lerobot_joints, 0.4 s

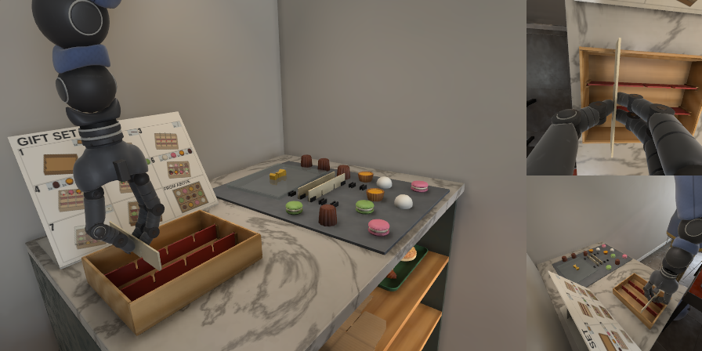R joints -19 134 -28 124 -32 12 -87, 442 -661 957, -6 -4 -100, -83 -55 7, 0, tips 0 -10 176, 15 9 178, -15 9 177. Torso joints 727. Base. Camera 308 -107 1225, -18 -94 -30, -98 21 -6
{"j1.pos": -18.9, "j2.pos": 133.9, "j3.pos": -28.0, "j4.pos": 123.8, "j5.pos": -31.6, "j6.pos": 11.9, "j7.pos": -87.4, "grip.pos": 0, "thumb_x.pos": 0.0, "thumb_y.pos": -10.0, "thumb_z.pos": 175.5, "index_x.pos": 15.2, "index_y.pos": 9.0, "index_z.pos": 177.5, "middle_x.pos": -15.2, "middle_y.pos": 9.2, "middle_z.pos": 177.1, "t1.pos": 726.7, "forward.pos": 0.0, "left.pos": 0.0, "turn_left.pos": 0.0}

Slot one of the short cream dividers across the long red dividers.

{"j1.pos": -19.0, "j2.pos": 132.9, "j3.pos": -28.8, "j4.pos": 125.2, "j5.pos": -31.4, "j6.pos": 9.7, "j7.pos": -87.5, "grip.pos": 0, "thumb_x.pos": 0.0, "thumb_y.pos": 11.9, "thumb_z.pos": 163.0, "index_x.pos": 15.2, "index_y.pos": -9.8, "index_z.pos": 168.7, "middle_x.pos": -15.2, "middle_y.pos": -7.6, "middle_z.pos": 169.0, "t1.pos": 726.7, "forward.pos": 0.0, "left.pos": 0.0, "turn_left.pos": 0.0}
